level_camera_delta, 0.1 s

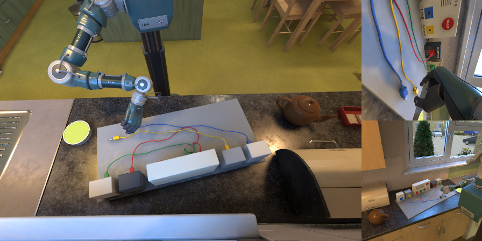R -270 703 330, -69 71 -17, 23 0 -97, 18, tips 15 24 124, 15 70 125, 6 43 74, -10 40 66, -21 39 59. Base. Camera 769, -2 89 46, 100 3 0

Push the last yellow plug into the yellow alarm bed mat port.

R489505487500500500501t501501500i500500500m500500500r500500500l500500499 B500500500
